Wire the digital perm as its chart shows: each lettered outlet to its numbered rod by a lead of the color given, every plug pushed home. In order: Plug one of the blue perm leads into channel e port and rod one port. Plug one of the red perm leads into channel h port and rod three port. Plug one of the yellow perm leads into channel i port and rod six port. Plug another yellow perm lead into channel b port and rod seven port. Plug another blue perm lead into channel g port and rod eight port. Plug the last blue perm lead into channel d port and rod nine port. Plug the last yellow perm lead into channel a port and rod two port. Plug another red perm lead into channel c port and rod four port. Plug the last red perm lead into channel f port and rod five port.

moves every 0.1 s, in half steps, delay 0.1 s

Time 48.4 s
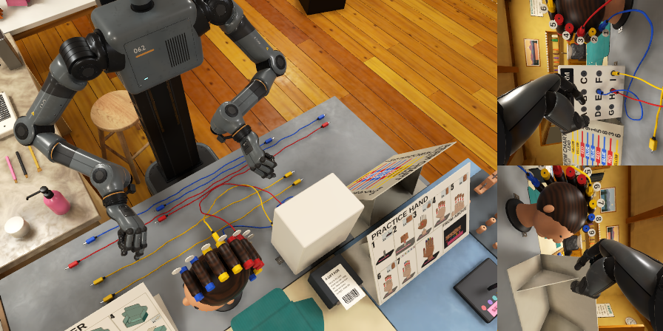C557 R412744335480564426583470452012t516526624i525566625m506544575r487540566e327725429 L517745406576565497490516598012t516473623i525434625m506456575r487460567e517734510

R435584457508552508500 L566558563498444499500
R437584457508552508500 L560566548496446499500
R439582456506550509500e556530485 L551578522495448497500
R446576459504546507500e553522480 L541582497497452497500
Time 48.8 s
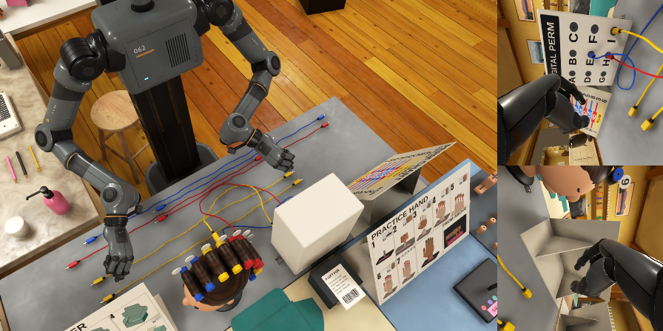C557 R397761326451566443560478424012t516526624i525566625m506544575r487540566e337735431 L530758419571565525453519586012t516473623i525434625m506456575r487460567e512738515

R456564466503536503500 L531570494498460499500
R466548474502526501500 L525550500498470501500
R477530485500516500500 L518530506498482501500
R488514493498508501500 L512516507498490501500
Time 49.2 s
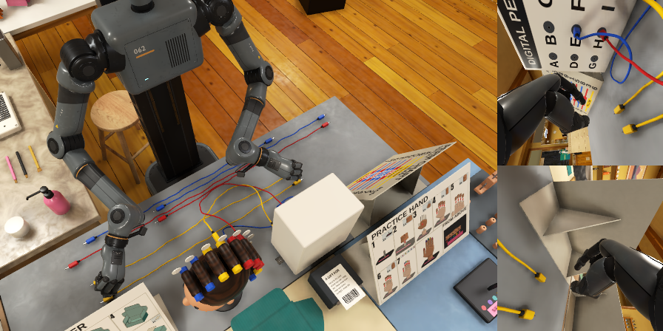C557 R388773320438565457541481411012t516526624i525566625m506544575r487540566e347738427 L536771419563566542431521570012t516473623i525434625m506456575r487460567e506741506

R493508498500504500500 L507508504
L502504501500498500500
R499502498500502500500
L500500500
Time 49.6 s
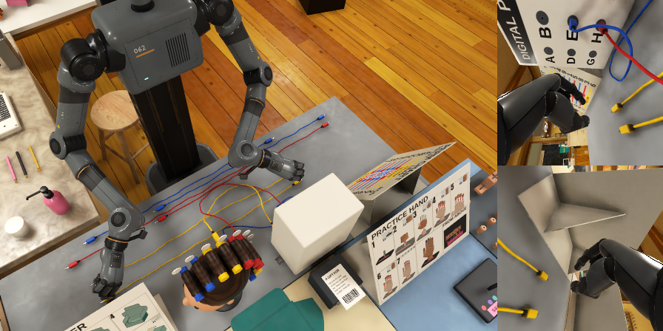C557 R387775319436565459538480410012t516526624i525566625m506544575r487540566e348739426 L538773420561566544429521567012t516473623i525434625m506456575r487460567e505741505

hold
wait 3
L501498502
hold
hold
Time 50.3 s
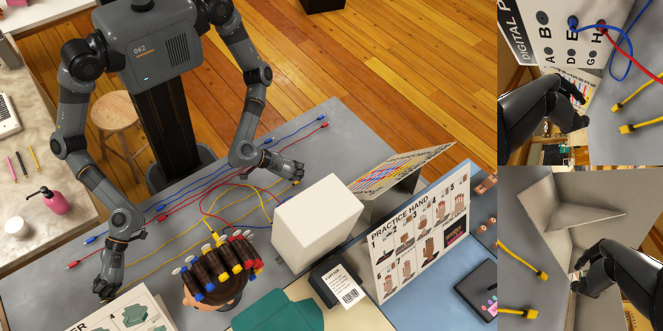C557 R387775319436565459538480410012t516526624i525566625m506544575r487540566e349739426 L538773420561566544429521567012t516473623i525434625m506456575r487460567e505741505

hold
R498528501 L499526498
R498554499 L501554498
R498572499 L501572498e492504494
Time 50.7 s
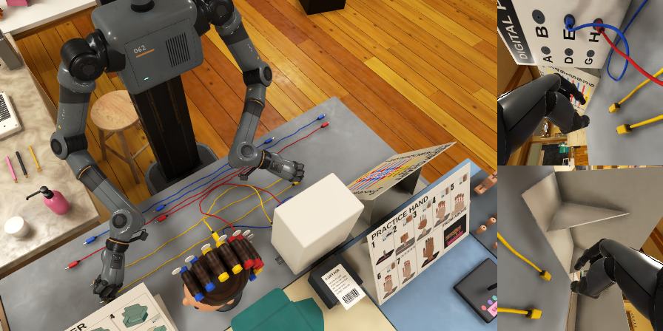C557 R386780319436565459538480409012t516526624i525566625m506544575r487540566e350740427 L538778420561566544429521567012t516473623i525434625m506456575r487460567e503742505

R498572499498502501500 L501574498499502498500
R498560501 L501560498
R500542500500500500500 L500540500
R500520500 L500520500
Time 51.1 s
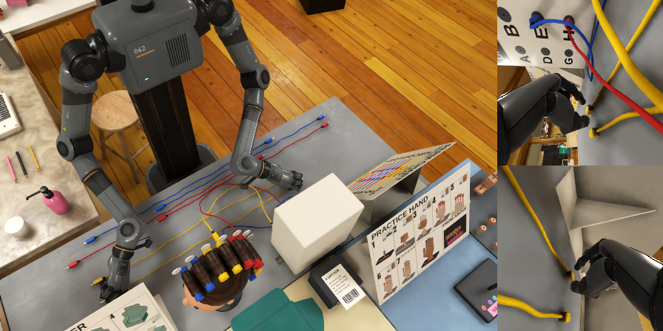C557 R386792319435564459537480409012t516526624i525566625m506544575r487540566e353741427 L538790419562565543430522568012t516473623i525434625m506456575r487460567e502743503

R501506502
Rt501500500
hold
Rt501503500i499496500 Lt501498500i500502500
R498500499t501505500i499494500 L502500501500498500500t501496500i500504500
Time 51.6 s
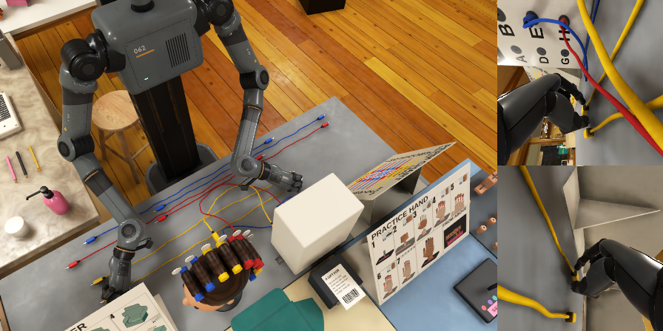C557 R386794319435565459537480409011t516527624i525566625m506544575r487540566e354741426 L538792419562565543430522568012t516473623i525434625m506456575r487460567e501743502

R497500497500498500500t501505500i499493500 L505500503
Rt501505500i500493499 Lt501497500i500504500
R500500500500500500500t500504500i499493499 Lt500497500i500504500
R500500500500502500500t500504500i499493499 L500500500500502500500i500504500
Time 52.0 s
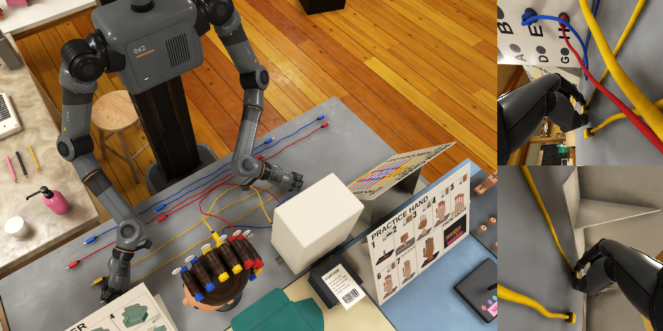C557 R386794318436565459538480410003t517532624i525559625m506544575r487540566e353741426 L539792419562565544429522567006t517470623i525438625m506456575r487460567e501743503

R500498500t501507498i499491497m500500499r500500499 L500498500t500497500i500504500
R501486502500498500500t503516494i499484493m500500497r500500497 L500488500t500497500i500505500
R503468503500494500500t502514495i499488494 L498474499500504500500i500504499
R513446509499484498500t502510497i499491496m500500497r500500497 L494458500500512500500t501489497i499512495m500500498r500500498
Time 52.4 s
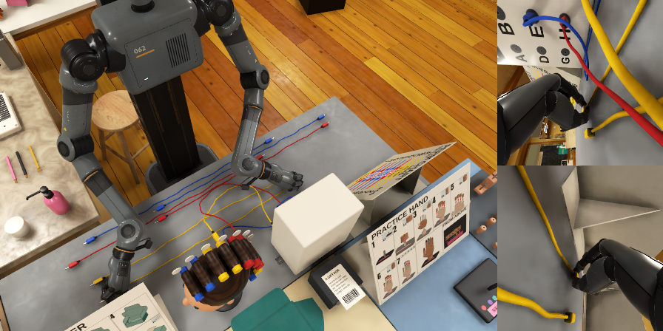C557 R386793319436565459538480410000t516533624i524556625m506544574r487541565e353741427 L539791419562565543430522568002t517468623i524442625m506456575r487460567e502743503

R524430519499474496500m500500497r500500497e446482514 L490446503500520500500t503480493i499519491m500500497r500500497
R539422531497462495500m500500497e435474519 L488428516501530502500t503478491i498520490
R551420538492454492500t504510497i499489496m500500497r500500497e431468522 L484414525501540502500t504477491i498521490m500500497r500500497
R554424539489450489500t504512496i499487495m500500497 L472408520500544500500t505478492m500500497r500500497
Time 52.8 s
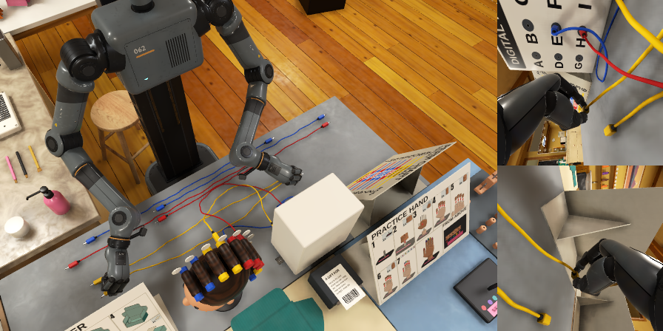C557 R393777323449566445557477421000t515534623i524556625m506544569r487541561e339736431 L537777421569566531444521580000t514465622i524444624m506456572r487460564e510740516

R549432537488450487500t504515495i499485493m500500497r500501497 L458410507500546500500t507479493m500500497e542468557
R548438531488450485500t504517494i499482492m500500497 L444412492501546502500m500500497r500500497e539468537
R547440529488448485500t504519493i498480491m500500497r500501498 L437414482501546502500
R549440528488448485500t505521492i498479490m500501498r500501498 L434418478501546502500m500500497r500499497
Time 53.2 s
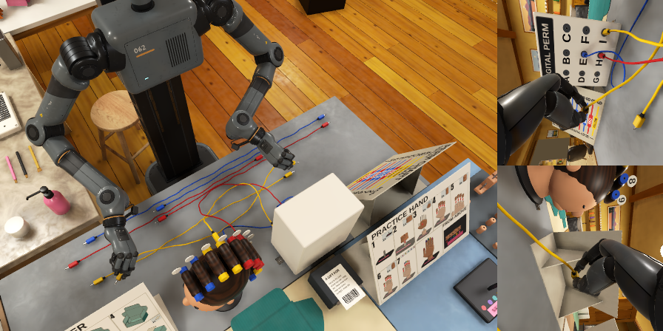C557 R404764330476564427576466445000t515534623i524556624m506544566r487541558e330730434 L529760421575566509470521593000t514464623i524444624m506456569r487460561e516734525

R554436531488448487500m500501498 L434422478501546502500
R563428535491450490500r500501499 L439434475501546502500t508479492m500500497r500499498
R574422536494450493500 L451450465501546502500
R586420535498456501500 L480474449501546502500e536460497
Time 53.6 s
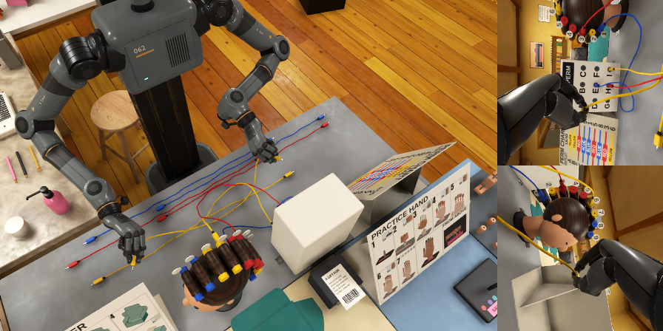C557 R419748338515558420588455483000t514535622i524556625m506545563r486543556e322722433 L513742415572567480507521598000t514465623i524444625m506456565r487458558e523728526

R594422535504464507500 L512500437501546502500i498522489m500499499r500499499
R600426533507470513500 L541522429501546502500
R599432530508476516500 L555532427499544502500
R594442520507476517500e547386405 L557534435499538502500
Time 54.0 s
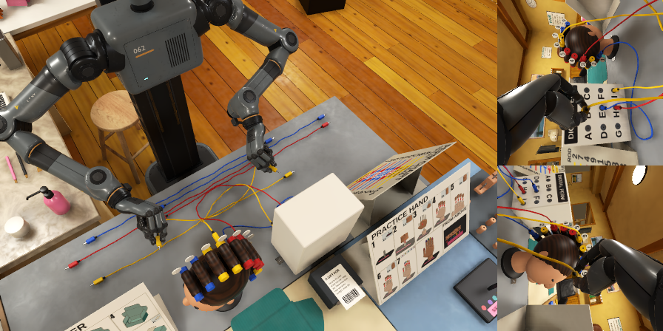C557 R437734345530561427591459503000t514535622i524556625m506545563r486543556e322703416 L514742402563567461536520591000t514465623i524444625m506456564r486458557e529721525

R589454507506474515500t507520492i498478489e559424424 L550534445499534502500
R575474493506472509500e554458444 L538528457499528502500
R556494479503472503500 L531522467501520502500
R535506476502478499500 L521516478501512502500
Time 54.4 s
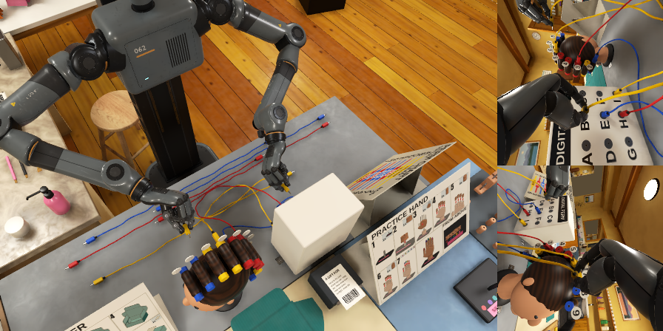C557 R455725347536568436593469518000t514535622i524556625m506545563r486543556e333686399 L524748390551567446558520579000t514465623i524444625m506455564r486457556e534713521

R520506480499486498500 L513508488501508502500
R508504490t507519493i498479490 L507504494t508479492
R503502497500496500500t507513496i499485494 L504502499500502500500
R502502499t507508498i499490496 L500502500
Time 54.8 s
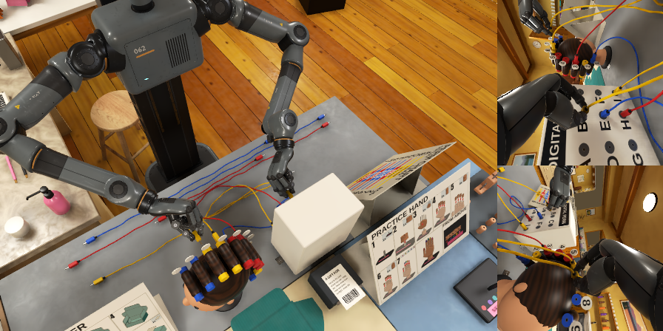C557 R461727343543568440590468529000t515535622i524556625m506545563r486543556e338684395 L526751386546568443563520575000t515465623i524444625m506455564r486457556e536710518

Rt506508498
hold
Rt502510497
hold
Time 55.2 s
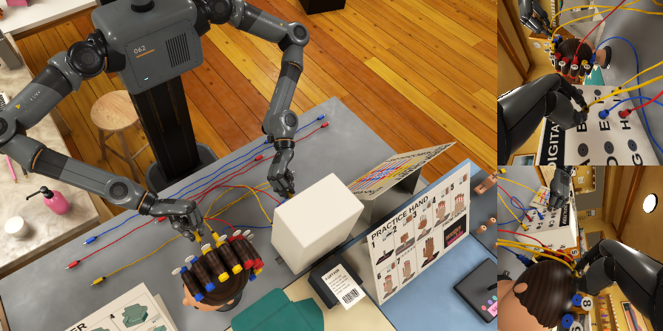C557 R461727343543568441590468529001t518533623i524557625m506545563r486543556e338683395 L526751386546568443563520575000t515465623i524444625m506455564r486457556e536710518

hold
R500500500
hold
R501498498499490498500 L503498497498502501500
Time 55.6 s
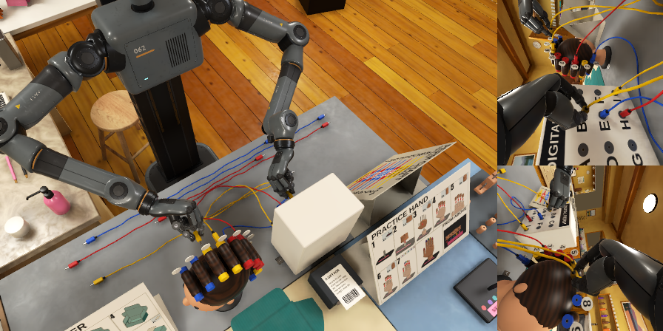C557 R461727343543568441590468529001t518533623i524557625m506545563r486543556e338683395 L526751386546567443563520575000t515465623i524444625m506455564r486457556e536710518

R503494495497474497500 L508498492498504499500t508479491
R500494494497472497500t502511497i499489496 L509498487498504499500
L508498490
R501500496t502509497i499490496 L504498493
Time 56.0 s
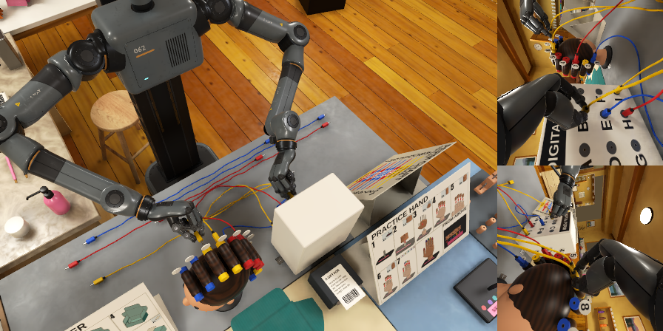C557 R462726342552566446585467542001t518533623i524557625m506545563r486543556e340679393 L528751384545566441565521573000t516465623i524444625m506455564r486457556e536710517

R503500495 L503500495
R506498492 L503500495
R506498492 L506502492
R504500493
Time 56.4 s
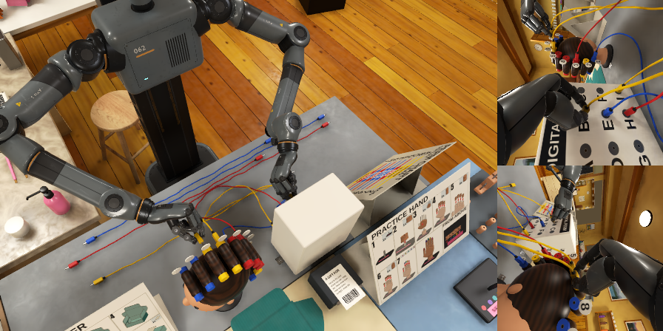C557 R462726341553566447584467543001t517533623i524556625m506545563r486543556e341679393 L528751383545566440565521573000t517465623i524444625m506455564r486457556e536710516

R504502493 L505500495
R506502492
R508502490 L505502497
R506502492
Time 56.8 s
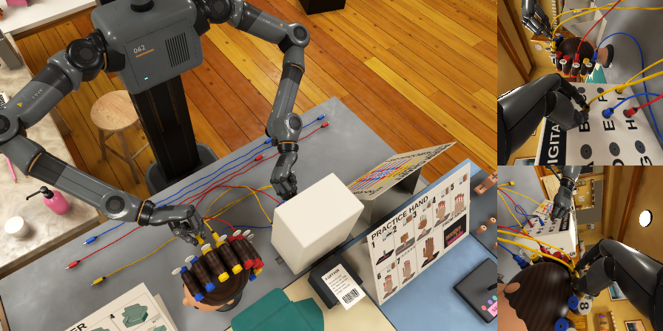C557 R463726339553566447584467543001t517533623i524556625m506545563r486543556e343679392 L528751382545566440565521573000t518466623i524444625m506455564r486457556e536709515

hold
Rt501513497i499489496
Rt502515496i499486495
Rt502518494i499484493
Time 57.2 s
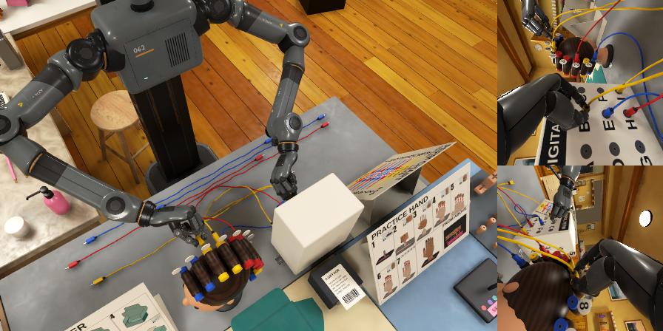C557 R463726339553566447584467543001t518533623i524556624m506545563r486543556e343679391 L528751382545566440565521573000t518466623i524444625m506455564r486457556e536710515

R501502498t502520493i498480491 Lt504478492
R499502502t503522492i498478489
R499500504
Rt506518494i499482492
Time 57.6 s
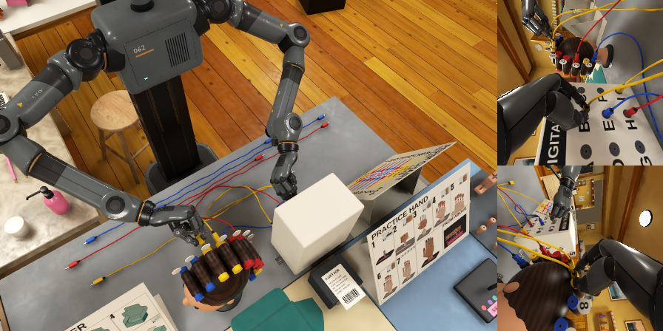C557 R463726339553566447584467543000t515534623i524556625m506545563r486543556e343679392 L528751382545566440565521573000t518466623i524444624m506455564r486457556e536710515

R501498498t506511497i499489495
R503500495t506508498i499491497
R506500492i499491496
R506502492
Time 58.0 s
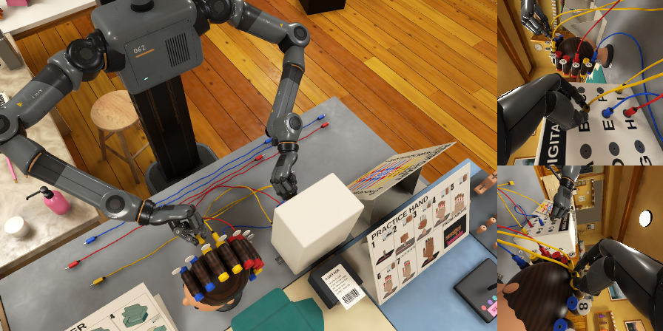C557 R463726340553566447584467543000t516534623i524556625m506545563r486543556e343679392 L529751383545566440565521573000t518466623i524444624m506455564r486457556e536710515

R504504493t502509497
Rt502512496i499488495 L505502495
Rt502515495i499486494
Rt503517494i499484493
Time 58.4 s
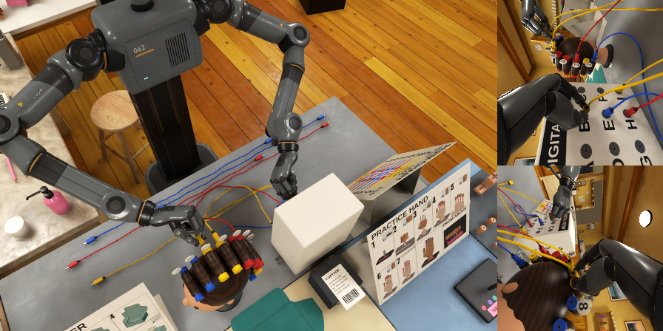C557 R463726339553566447584467543001t517533623i524556624m506545563r486543556e343679391 L528751382545566440565521573000t517466623i524444624m506455564r486457556e536710515

Rt503520493i498481492
R501502498t503522492i498479490 L502502499
R499500502t504522492 L499500504
R497502503 L495500505
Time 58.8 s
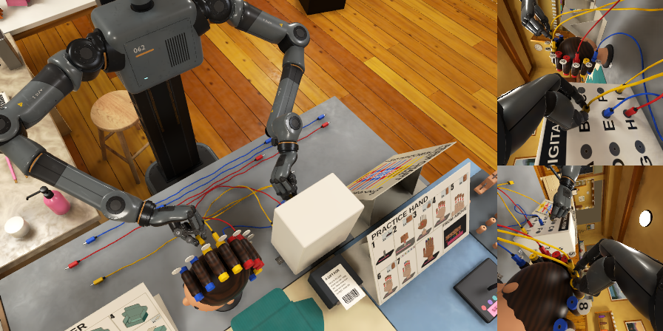C557 R463726339553566447584467543000t516534623i524556624m506545563r486543556e343679391 L528750383545566440565521573000t517466623i524444624m506455564r486457556e536710515

R496504501t506518494i499482492 L495498503
R496504499t506511497i499489496 L498496501
R499502496t505509498i499491497 L501496498
R503502495 L505500495
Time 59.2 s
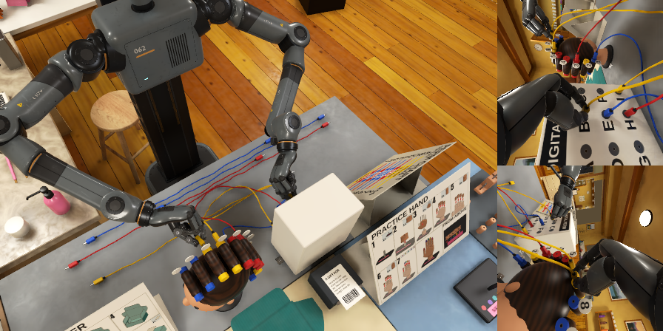C557 R463727339553567447584467543000t516534623i524556625m506545563r486543556e342679392 L528750383545566440565521573000t517466623i524444624m506455564r486457556e536709516

R507502494i499490496 L505502495
R505500495 L503502495
hold
L503502497
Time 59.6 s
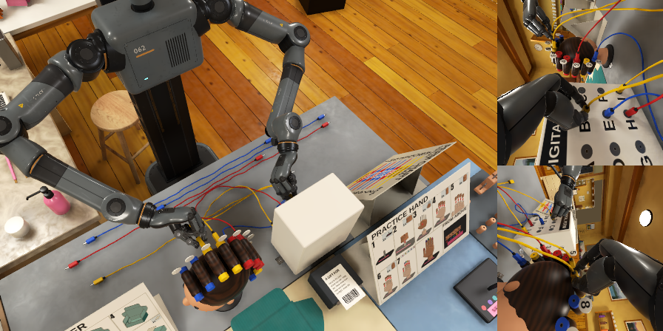C557 R463727338553566447584467543001t517533623i524556625m506545563r486543556e343679391 L528750382545566440565521573000t517466623i524444624m506455564r486457556e536709515

hold
Lt503478492i498521490
hold
hold
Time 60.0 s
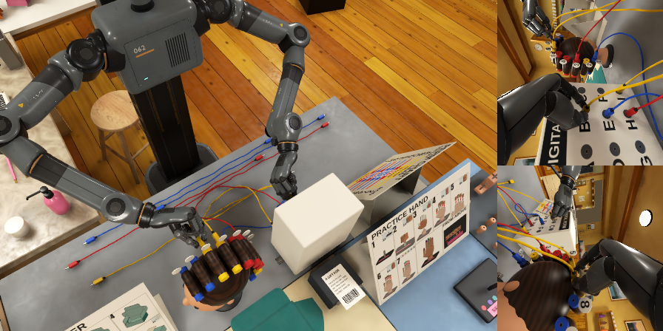C557 R463727338553566447584467543001t517533623i524556625m506545563r486543556e343679391 L528750382545566440565521573000t517466623i524444624m506455564r486457556e536709515

R501502498
hold
hold
hold
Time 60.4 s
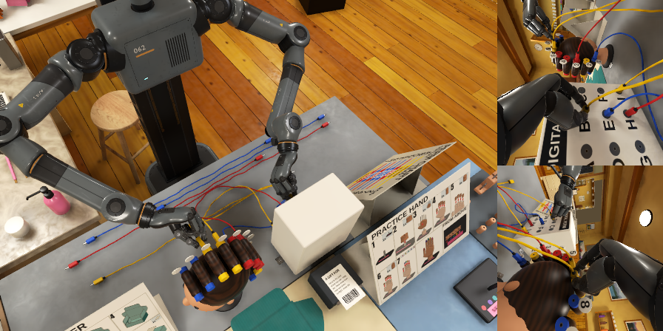C557 R463727338553566447584467543001t517533623i524556625m506545563r486543556e343679391 L528750383545566441565521573000t516466623i524444624m506455564r486457556e536709516

L500500500
L497500505
R501502498t502511497i499489496 L497502505
Rt503514496i499487495 L501504504t507479492
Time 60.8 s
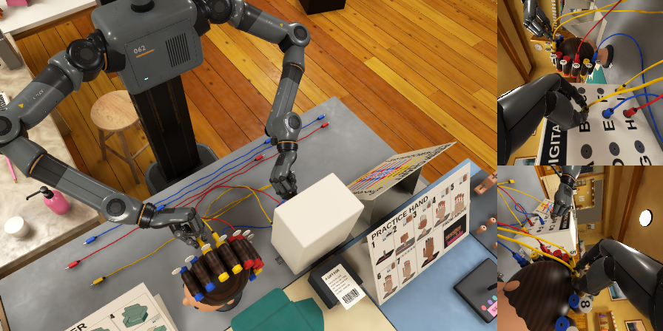C557 R463727338553567447584467543001t517533623i524556625m506545563r486543556e343679391 L528750383545566440565521573000t515465623i524444624m506455564r486457556e536710516

R501500498t503516495i499485494 L504504499
Rt503518493i498483492 L505502497
Rt504520493i499480491 L505502495
Rt504522491i498478489 L505502495
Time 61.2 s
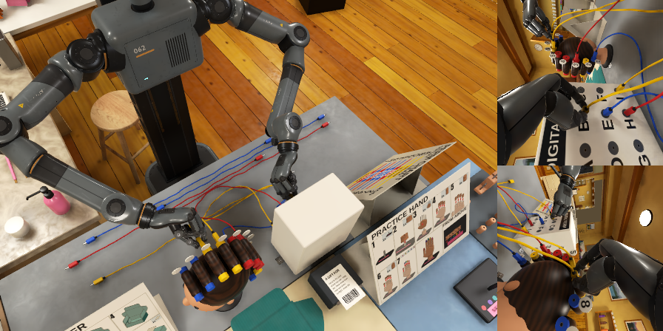C557 R463727338553567447584467543000t516534623i524556625m506545563r486543556e343679391 L529751383545566440565521573000t515465623i524444624m506455564r486457556e536710516

Rt505521492 L503502495
hold
hold
hold
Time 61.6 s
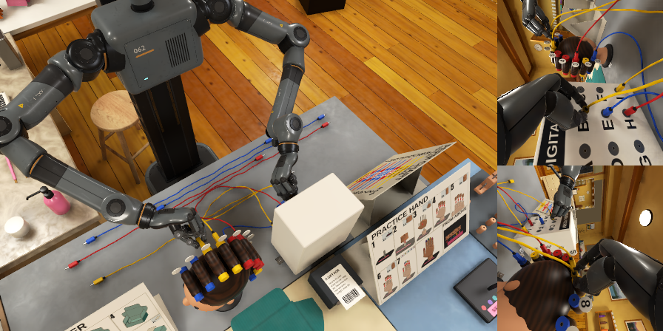C557 R463727338553567447584467543000t515535623i524556625m506545563r486543556e343679391 L529751382545566440565521573000t515465623i524444624m506455564r486457556e536710515

R504502493 L507502494
R507502488 L511502489
R510502483 L515502486
R513504480 L514504484
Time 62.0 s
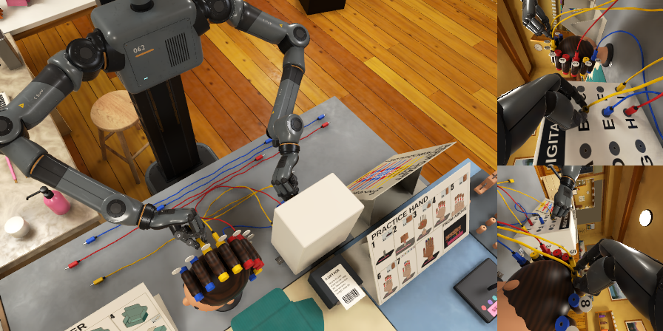C557 R464727337553567447584467543000t516535623i524556625m506545563r486543556e344679391 L530751381545566440565521573000t515465623i524444624m506455564r486457556e536710514

R513504478 L518506483
R514506474 L520508480t507478492
R515508471 L522508480
R515508469 L520510480502500499500
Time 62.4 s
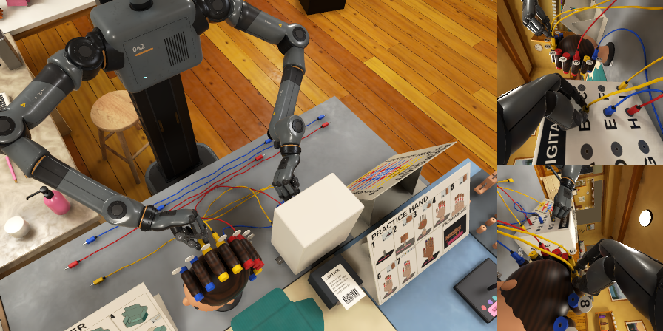C557 R465727336553567448584467543000t517534623i524556625m506545563r486543556e346680390 L530751380545566440565522573000t516465623i524444624m506455564r486457556e536709512

L519510485
Rt502521492 Lt503479492
R506506484 L514508490
R503504489 L511508495
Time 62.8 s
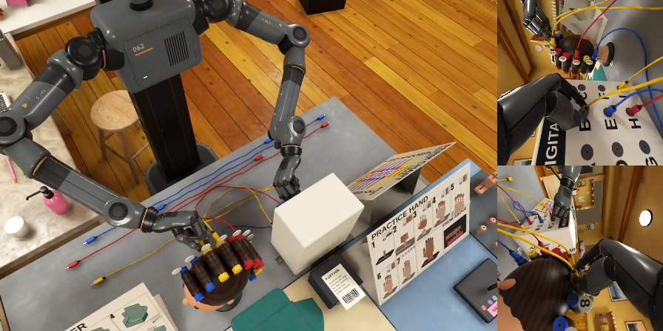C557 R465727336553567448584467543000t517535623i524556625m506545563r486543556e347680389 L530751380544567440566521572000t516465623i524444624m506455564r486457556e536708511

R503504489 L511506495
R503504489 L511506495
L511506495
hold
R503504489
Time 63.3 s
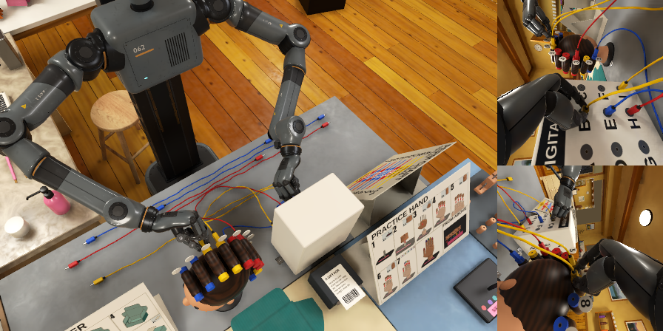C557 R465727336553566448584467543000t516535623i524556625m506545563r486543556e346680390 L530751380545567440566521572000t515465623i524444624m506455564r486457556e536709512

R501502496 L506502498
R498500501t503516495i499483493 L501500504t504484495i499517493
Rt501505499i499494498 Lt501495499i499506498
R500500500t500499500i500501500 L501500502t500501500i500499500
Rt500499500i500501500 Lt500501500
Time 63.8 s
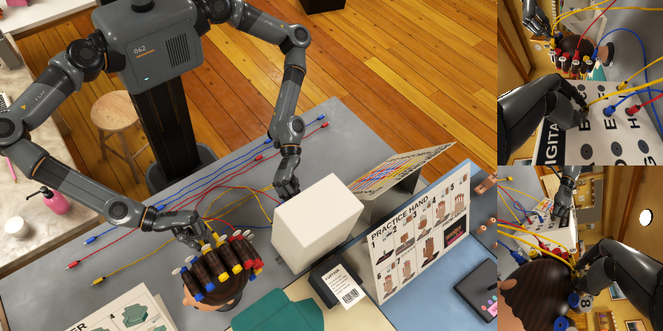C557 R465727336553567447584467543000t516534623i524557625m506545563r486543556e345680390 L530751380545567440565521573000t515465623i524443625m506455564r486457556e536709513

R497498503t500498500i500501500 L499498502t500502500i500499500
R482482517t500498500i500501500 L490486515t500502500i500499500
R465464532500502500500t501498500 L481470530t501502500
R449460541498510501500t501495500i501506499m500499503r500499503 L478458541500494500500t501505500i500494499m500501504r500501503
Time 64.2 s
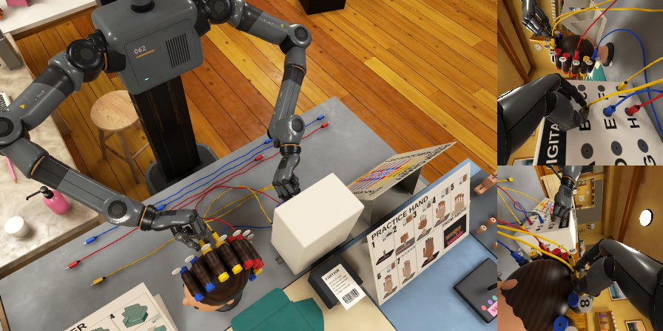C557 R464726337553567447584467543004t515532623i525560625m506545563r486543556e343678391 L530750381545567441565521573003t514467623i525440625m506455564r486457556e537708515

R439468543497516503500m500500506r500499505 L479454545498486501500t502505500m500500506r500501505
R439476541497520503500m500501507r500499505 L481458546498482501500m500500506r500501505
R442488532495520503500m500500506r500499506 L486470541498480501500m500500506r500501506
R447506525491518504500m500500505r500499505 L490484534498480501500m500500505r500501505
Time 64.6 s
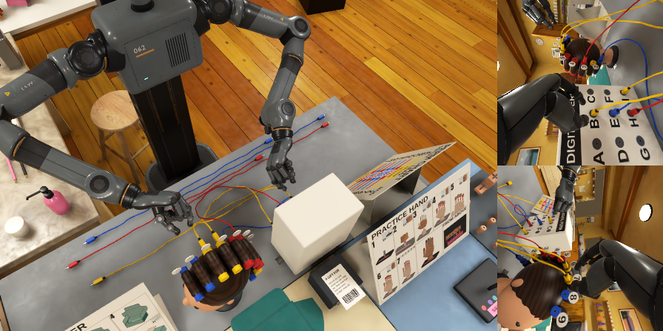C557 R450718347545566440589469533011t516527623i525566624m506545570r487542561e327675404 L525740392550566445558522579011t516473623i525434624m506456570r487459561e536708525

R449518520489516505500m500499504r500499504 L492492531498478499500t500501501r500501504
R449520518491516504500 L492492531498478499500m500500502
R445522519489518505500t500499501r500500501 L491494536496478499500
R434532524485520506500m500500501r500500501e460534558 L487502545494472500500
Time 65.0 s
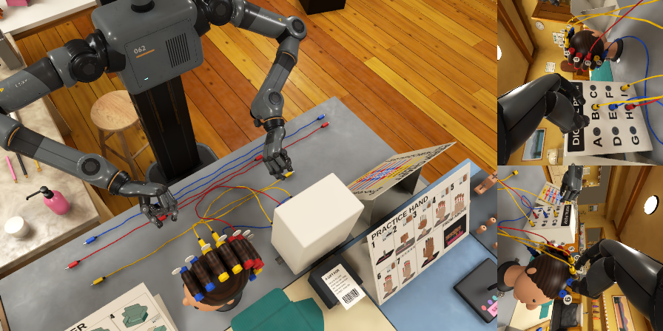C557 R440721350536563431593474525011t516527623i525566624m506544574r487540566e321680411 L524738398558566451546523586012t516474624i525434624m506456574r487460566e534712528

R420542525482524509500e454548576 L483512554494466500500
R408552529482530509500e455568595 L480516563492462500500e460548529
R398560529482536509500 L478522572492458500500
R394566530487544506500 L475528579494454500500
